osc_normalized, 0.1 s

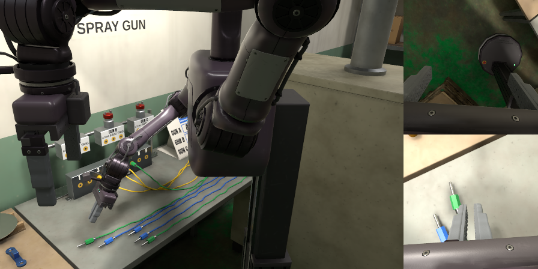R 469 -198 81, 45 21 -87, 42 -91 0, 9. L 331 391 604, 0 0 -100, 0 -100 0, 110. Base. Camera 170 815 846, -8 -91 -40, -100 7 3

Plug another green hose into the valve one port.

[-0.016, 0.030, -0.036, -0.001, -0.006, 0.072, 0.49, 0.000, 0.000, 0.000, 0.000, 0.000, 0.000, -1.00, 0.000, 0.000, 0.000]
